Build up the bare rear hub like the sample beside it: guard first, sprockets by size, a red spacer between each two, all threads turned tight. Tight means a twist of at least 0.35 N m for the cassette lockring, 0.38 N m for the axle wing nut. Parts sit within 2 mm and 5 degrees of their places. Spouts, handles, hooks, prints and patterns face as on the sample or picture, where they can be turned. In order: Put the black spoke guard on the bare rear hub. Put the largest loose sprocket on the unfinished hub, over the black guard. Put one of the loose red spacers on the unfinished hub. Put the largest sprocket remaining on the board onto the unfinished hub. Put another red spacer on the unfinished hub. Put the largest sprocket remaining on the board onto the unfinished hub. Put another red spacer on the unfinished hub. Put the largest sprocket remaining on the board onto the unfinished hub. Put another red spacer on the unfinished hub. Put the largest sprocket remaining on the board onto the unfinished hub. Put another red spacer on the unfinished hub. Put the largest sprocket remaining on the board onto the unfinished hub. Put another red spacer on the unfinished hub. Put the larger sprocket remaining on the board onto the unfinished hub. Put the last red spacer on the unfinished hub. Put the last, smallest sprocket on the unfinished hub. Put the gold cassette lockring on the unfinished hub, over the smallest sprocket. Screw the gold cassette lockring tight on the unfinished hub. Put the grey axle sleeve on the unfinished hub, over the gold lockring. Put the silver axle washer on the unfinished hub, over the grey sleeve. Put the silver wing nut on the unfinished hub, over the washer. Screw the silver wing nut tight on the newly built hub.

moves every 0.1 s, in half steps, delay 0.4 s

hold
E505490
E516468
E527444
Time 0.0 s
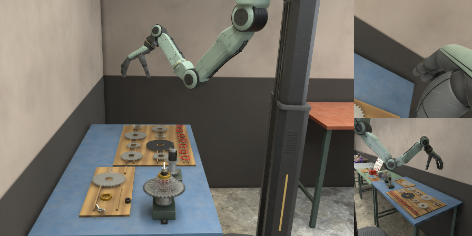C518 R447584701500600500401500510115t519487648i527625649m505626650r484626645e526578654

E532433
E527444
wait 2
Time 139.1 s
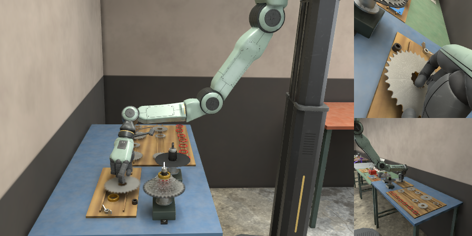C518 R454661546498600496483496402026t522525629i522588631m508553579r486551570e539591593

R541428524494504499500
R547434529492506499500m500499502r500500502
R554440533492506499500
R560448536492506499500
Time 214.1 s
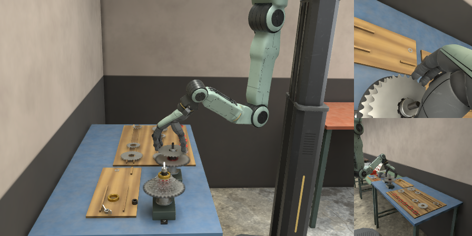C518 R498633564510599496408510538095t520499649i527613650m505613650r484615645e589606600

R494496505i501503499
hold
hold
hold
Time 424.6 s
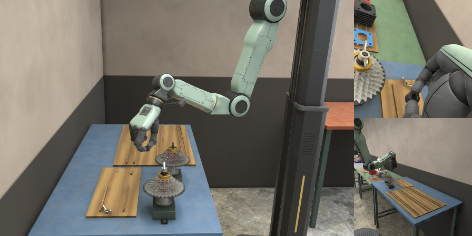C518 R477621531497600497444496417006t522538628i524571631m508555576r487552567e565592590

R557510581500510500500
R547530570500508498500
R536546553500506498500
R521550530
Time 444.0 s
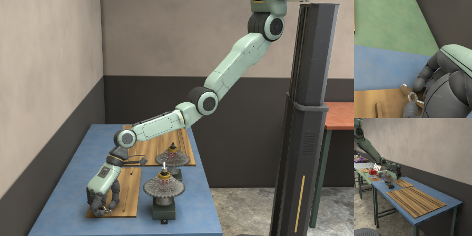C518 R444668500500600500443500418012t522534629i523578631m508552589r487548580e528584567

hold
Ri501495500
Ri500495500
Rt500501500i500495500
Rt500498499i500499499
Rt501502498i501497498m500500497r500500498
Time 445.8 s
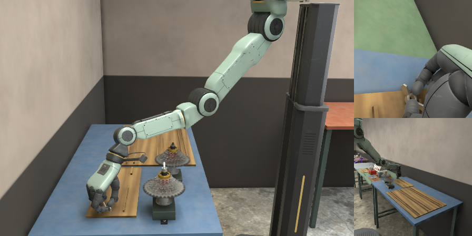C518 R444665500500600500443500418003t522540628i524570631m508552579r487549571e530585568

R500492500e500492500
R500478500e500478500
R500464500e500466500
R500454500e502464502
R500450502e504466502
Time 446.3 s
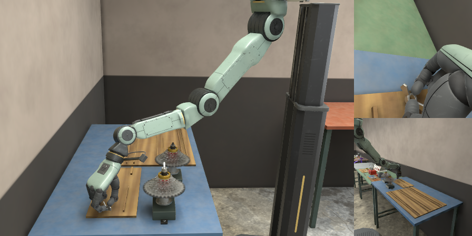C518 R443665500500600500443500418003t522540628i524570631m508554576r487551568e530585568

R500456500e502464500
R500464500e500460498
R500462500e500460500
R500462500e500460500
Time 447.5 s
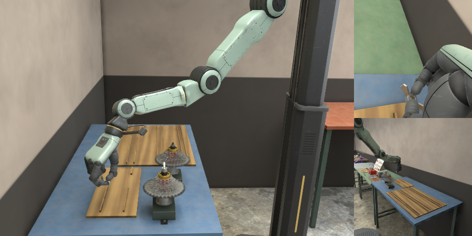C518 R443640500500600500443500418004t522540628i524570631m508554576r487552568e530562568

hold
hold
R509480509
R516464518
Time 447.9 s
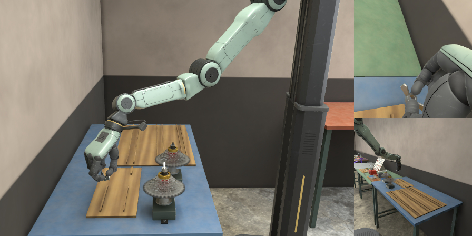C518 R443636500500600500443500418004t522540628i524570631m508554576r487552568e529556567

R527462531
R536466541
R543472548
R548474555
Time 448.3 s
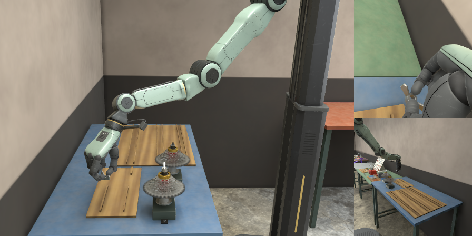C518 R444635501500600500443500418004t522540628i524570631m508554576r487552568e531558568

R555478563
R561480570502500498500t501507498
R568482577
R570484579
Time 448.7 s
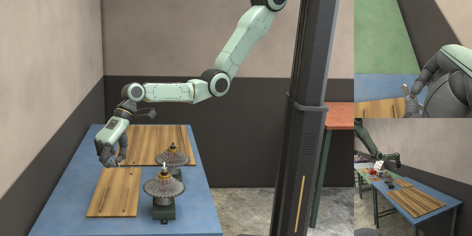C518 R451627509499600500443499418004t522540628i524570631m508554576r487552568e542569576

R571488581
R570490579
R570494579
R571498581
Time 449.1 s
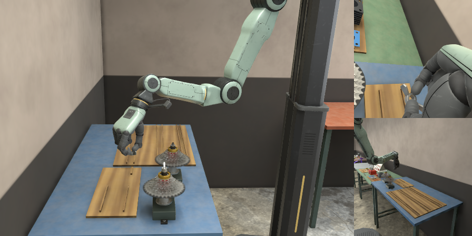C518 R465622524499600500443499418004t523539629i524570631m508554576r487552568e556578586

R571502581
R566508576
R559514568
R544522552
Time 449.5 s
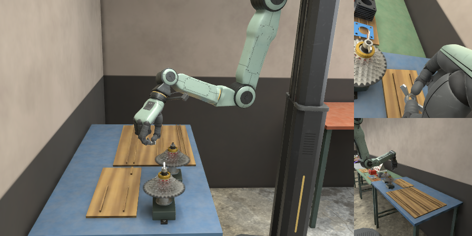C518 R481620542499600500443499418004t523539629i524570631m508554576r487552568e573584596

R530528533
R514522519
hold
R500502500502500498500
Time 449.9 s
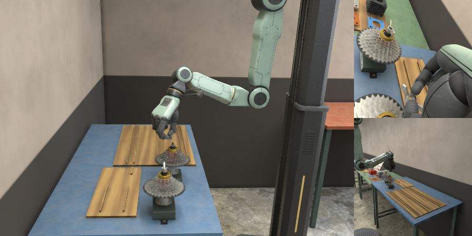C518 R495621559499600500443499418004t523539629i524570631m508554576r487552568e590586601

hold
R500500500502500500500
R498502500507500493500
R498504498514500484500
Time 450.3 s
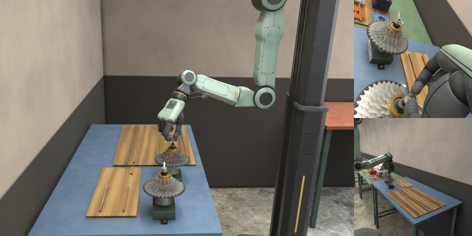C518 R499625563500600500443500418004t523539629i524570631m508554576r487552568e595586602

R496508496513500487500
R498510498
R500510500
R502510500
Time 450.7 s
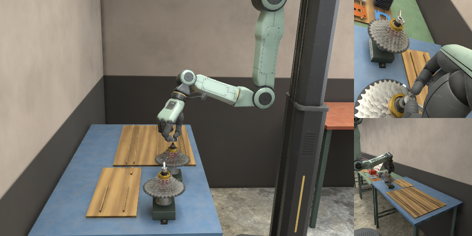C518 R499625564503600503443504418004t523539629i524570631m508554576r487552568e594586602

R502508502500512500500
R500504502500526500500
R500500502500534502500
R500500502500536502500
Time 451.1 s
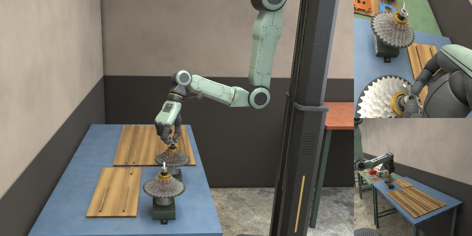C518 R499628563509599509443512419004t523539629i524570631m508554576r487552568e590586601

R500500502498536500500
R500500502498536500500
R500500502500534502500
R500500502500534502500
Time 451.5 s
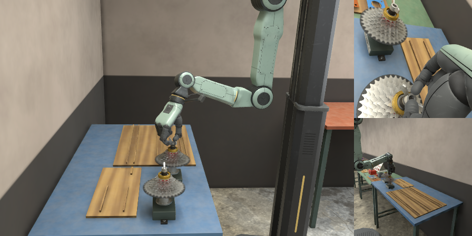C518 R499628564510599507430512429003t523540629i524570631m508554576r487552568e593586602

R500500502500536500500
R500500502500536500500
R500500502500534500500
R500500502500532500500
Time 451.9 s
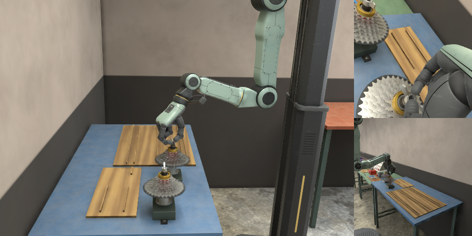C518 R499628564511599504414511451003t523540629i524570631m508554576r487552568e598586603

R500500500500522500500
R500500500
hold
hold
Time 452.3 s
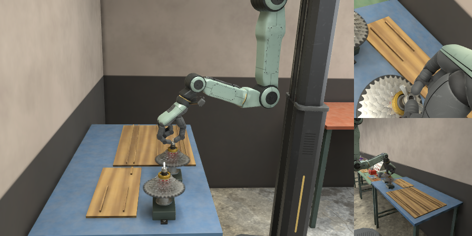C518 R500628564512599500403511479003t523539629i524570631m508554576r487552568e600586605

Rt500506497i502493497
Rt500501504i499502508m500500501
Rt498482517i496524519m500499505r500499502
Rt498461520i495543519m500500507r500497507
Rt497453513i497548507m500498510r500497509
Rt500470503i499529499m500499509r500499507
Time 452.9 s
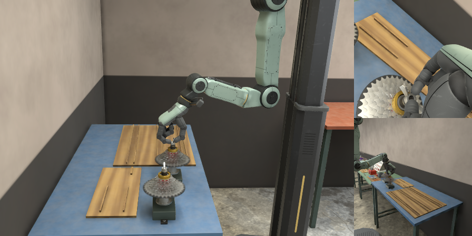C518 R500628564512599499402511485003t523539629i524570631m508554576r487552568e600586605

Rt499484498r500499506
Ri500505499
Rt499495499
hold
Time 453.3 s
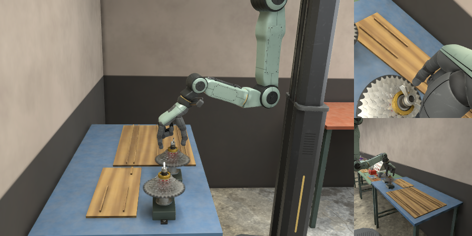C518 R499629564512599499402511485067t520498649i520617650m508552585r487549575e600586605

R500498500500500502500t500505501i500498501
R506488495501496512500t500510501i500495501
R509478493502490522500t500512501i500492501
R509482491500488518500t500511500i500491500
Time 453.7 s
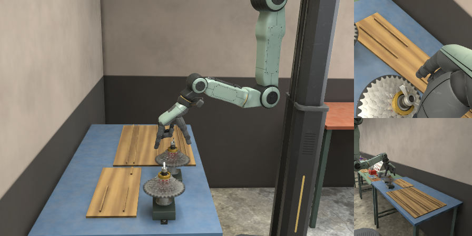C518 R500628564512599499402511485080t519488648i519624649m508552589r487548580e600586605

R503492492499488508500t500511500i500490500
R497500492500488502500t500511500i500490500
R495502490500488498500t500511500i500490500
R497500492500488498500t500511500i500489500
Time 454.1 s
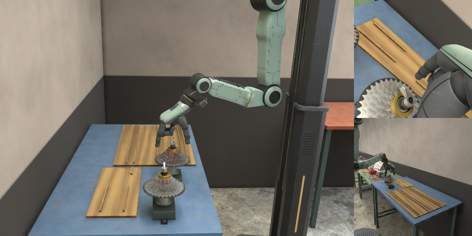C518 R500625563501600501402501480067t520499649i520616650m508552589r487548580e606585608

R499498494500486500500t500509500i500489500
R499500494500486500500t500501500i500496500
R497500494500488500500t501514498i502485498m500500498r500501497
R497500494500488500500t500499500i500498500m499500500r500501500
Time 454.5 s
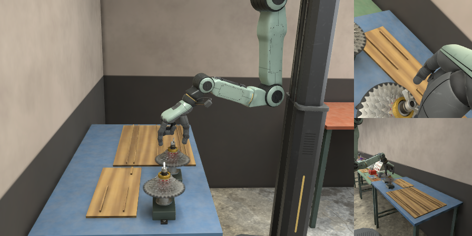C518 R500625561500600500404500473049t520510649i520605650m508552589r487548580e605585607

R497500494500488500500t500501500i500498500m500500501
R498500496500488500500i499504501r500500501
R498500496500488500500
R498500496500488500500t500499500
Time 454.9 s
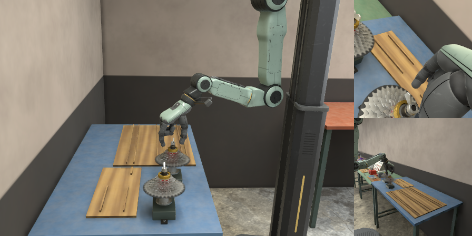C518 R500625560500600501407500463035t520519649i520594650m508552589r487548579e604585606

R498500496498488500500
R498500498500488500500
R498500496500486500500
R493500475500486500500
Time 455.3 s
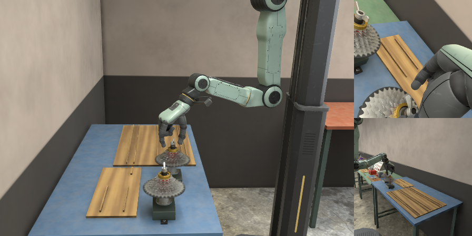C518 R499625559500600501412500453033t520520649i520592650m508552590r487549579e603585605

R487500455500488500500
R468500461500488500500
R450500481500488498500
R447500509500488498500
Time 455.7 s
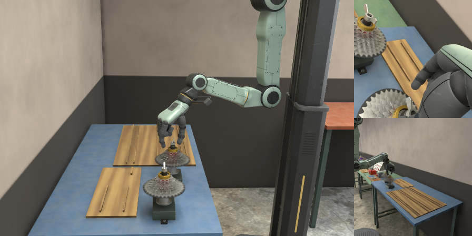C518 R499625558499600500416500445034t520519649i520593650m508552590r487549579e602586605

R456498537498488500500t499502500
R483498552498488502500t498502500
R510500557500488502500
R537502545500488500500t497500500
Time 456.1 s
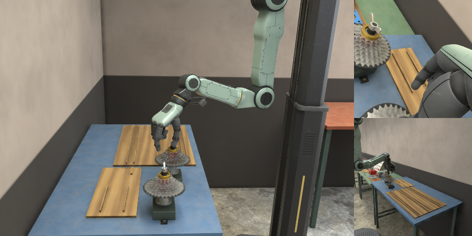C518 R491625551500600501423501437036t521518649i520593650m508552590r487549579e589586600

R557500524500486500500t498499500
R562502496502486500500t499498500
R555502470502488498500
R535502450500488498500t502497500
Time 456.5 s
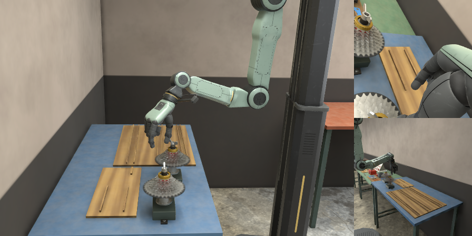C518 R488625562499600500429500430032t519521649i520593650m508552590r487549579e591586601

R510500439500488500500
R480500444500488500500
R456500458498488498500t503501500
R446500485498488498500t502503500
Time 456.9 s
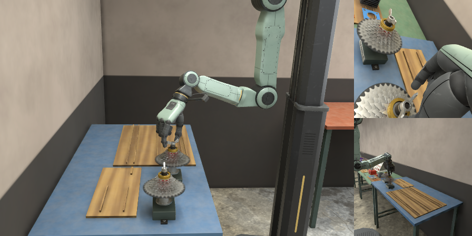C518 R501625559500600501436500423034t517519649i520592650m508552590r487549579e598586603

R445498514500488500500
R462498540500488500500t499504500
R484498556498486500500t498503500
R514500555500486500500t497501500
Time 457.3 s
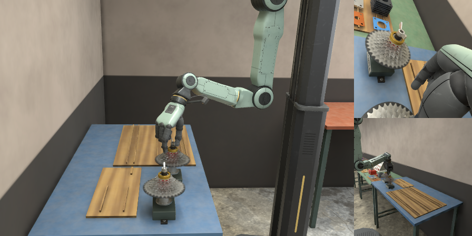C518 R497625549500600501443500418037t520516649i520592650m508552590r487549579e590586601

R539502546500488500500t497499500
R554502517500488500500
R555500488502488500500t499497500
R537500484502492500500
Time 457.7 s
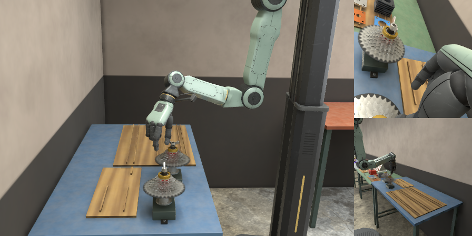C518 R489625557500600500453500412031t521522649i520592650m508552590r487549579e583586600

R513500493t501497500
hold
Rt503499500
hold
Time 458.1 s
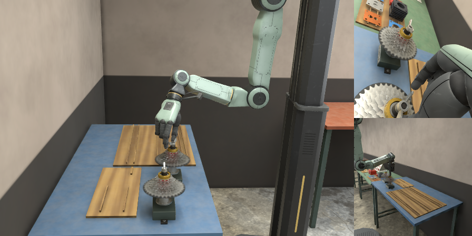C518 R499625560499600500460500408032t518521649i520592650m508552590r487549579e590586601

R496486502500506500500
R492470503500514500500t502501500
R498468496500516500500
R507476487500516500500t501502500
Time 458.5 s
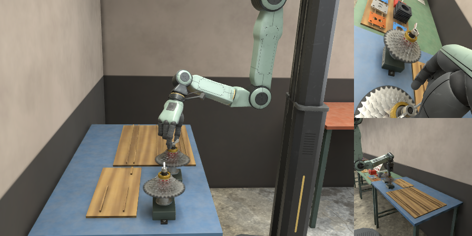C518 R500625559500600501461500408035t518518649i520592650m508552590r487549579e591586601

R508488477500516500500t500501500
R503498470500516500500t499501500
R491516469500518500500
R479532470500518500500
